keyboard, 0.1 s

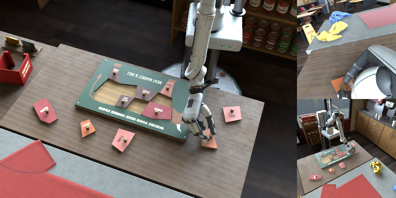R 286 1451 970, 54 69 -47, -66 1 -75, 7, tips 21 47 177, 22 89 178, 9 62 105, -14 57 94, -30 55 85. Base. Camera 1487, 1 78 63, 100 -1 0

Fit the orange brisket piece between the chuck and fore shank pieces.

> x6 thumb 0 2 0 index 1 -1 0
